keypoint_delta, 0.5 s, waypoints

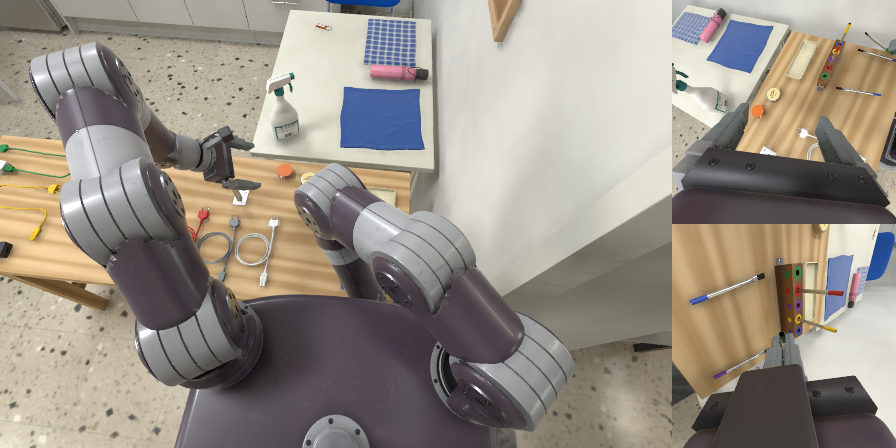R 83 840 336, 8 71 70, -2 -70 71, 7. L -211 696 515, 58 73 35, 20 30 -93, 94. Camera 984, 0 89 45, 100 0 0

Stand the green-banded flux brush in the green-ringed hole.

R451460561484473528521494500 L500500500500500500500500500
